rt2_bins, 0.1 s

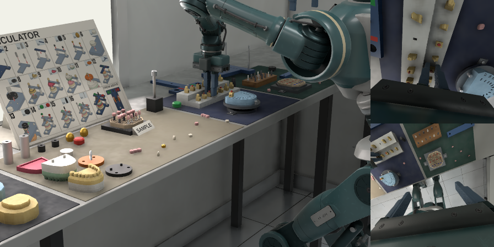R 325 -136 291, 0 0 -100, 0 -100 0, 110. L 467 144 31, 0 1 -100, -99 -14 0, 14. Base. Camera -822 1534 553, 67 -67 -31, -70 -71 0

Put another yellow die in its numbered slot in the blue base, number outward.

0 128 128 128 128 128 128 0 128 128 129 128 128 128 236 128 128 128
